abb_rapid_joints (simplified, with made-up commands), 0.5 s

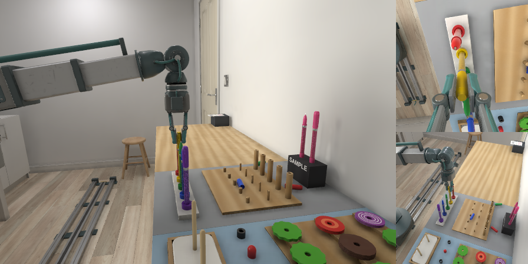R joints -5 99 121 122 0 -99 100, 741 56 975, 1 0 -100, 100 -9 1, 15. Torso joints 597. Base. Camera 701 -599 1141, 14 96 -22, 99 -15 -2
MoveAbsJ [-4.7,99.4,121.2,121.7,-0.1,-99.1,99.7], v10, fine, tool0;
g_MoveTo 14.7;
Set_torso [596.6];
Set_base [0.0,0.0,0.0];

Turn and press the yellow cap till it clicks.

MoveAbsJ [-4.6,99.9,121.9,122.4,-0.1,-99.8,99.3], v10, fine, tool0;
g_MoveTo 0.2;
